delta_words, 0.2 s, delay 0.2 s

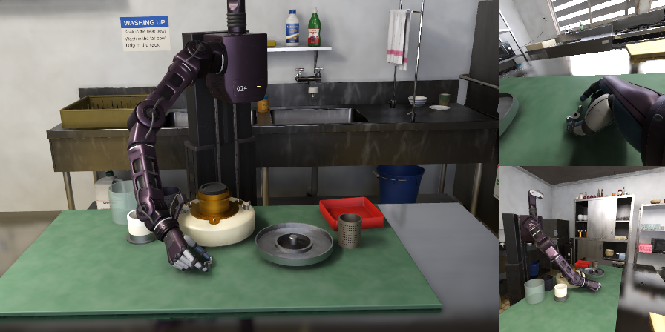R -118 572 970, 79 61 -6, -4 -5 -100, 30, tips 13 10 104, 13 68 105, 6 37 61, -8 34 54, -18 33 49. Base. Camera 601, -1 32 95, 100 2 0

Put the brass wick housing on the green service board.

R left 3 up 15 open 1t500499500i500500500m500500500r500500501l500500501 B500500500
